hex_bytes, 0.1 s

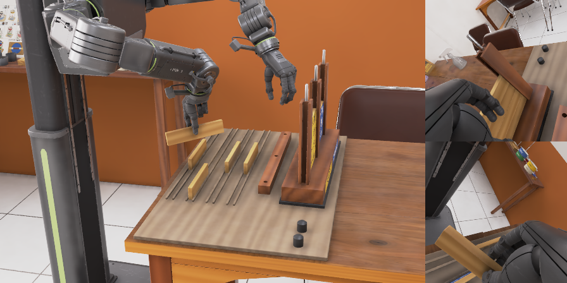R -65 545 1427, 8 100 -3, -28 5 96, 6, tips 13 29 105, 20 47 105, 5 48 105, -8 35 47, -18 35 43. L 148 477 1452, -2 100 3, -67 -4 74, 31, tips 13 -17 105, 20 -60 105, 5 -61 106, -8 -34 55, -18 -33 50. Base. Camera 1479, -1 38 93, 100 3 0

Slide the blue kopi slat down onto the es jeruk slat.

79D7F57BA7F97ED8DAFFF80080080080080080080080080080080080080080080082589F8148047F78EA9FF80080080080080080080080080080080D807800800800800800800
